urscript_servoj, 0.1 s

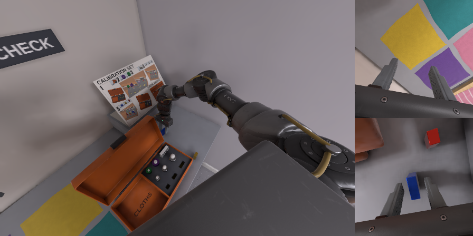R joints 81 20 -115 63 -56 16 24, 591 -200 41, -8 19 -98, 92 40 0, 40. L joints 132 59 -123 130 -80 18 38, 394 386 321, 0 0 -100, -88 48 0, 58. Torso joints 865. Base. Head -30 48. Camera 119 -39 709, 58 -33 -74, -50 -87 0
servoj([1.4161, 0.3405, -2.0096, 1.1000, -0.9804, 0.2748, 0.4210]) # right
rq_move(163) # right
servoj([2.3047, 1.0281, -2.1532, 2.2767, -1.3879, 0.3145, 0.6702]) # left
rq_move(120) # left
set_torso([0.865])
set_base([0.000, 0.000, 0.0000])
set_head([-0.5224, 0.8368])

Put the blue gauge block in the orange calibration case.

servoj([1.4173, 0.3406, -2.0094, 1.0999, -0.9816, 0.2761, 0.4207]) # right
rq_move(255) # right
servoj([2.3044, 1.0259, -2.1523, 2.2773, -1.3880, 0.3145, 0.6720]) # left
set_base([0.000, 0.000, -0.0004])
